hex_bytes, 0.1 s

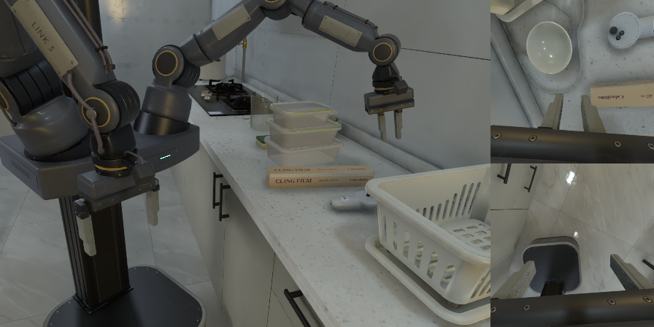R -194 355 497, 0 100 0, -64 0 -77, 110. L 406 267 864, 27 96 -3, -96 28 11, 26. Base. Camera 1264, 2 39 92, 100 -6 0

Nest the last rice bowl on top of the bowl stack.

80080080080080080000089F7C58467FB815899C3E800800800
